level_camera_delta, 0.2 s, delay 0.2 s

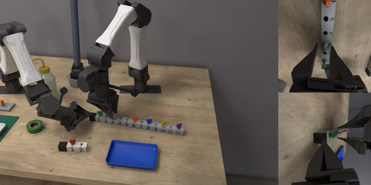R -192 678 829, 87 45 19, 44 -89 9, 0. L -94 667 818, 0 100 -1, -39 -1 -92, 32. Camera 710, 1 57 82, 100 -1 0

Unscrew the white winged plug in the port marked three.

R500500500500500500500 L500500500500501500468
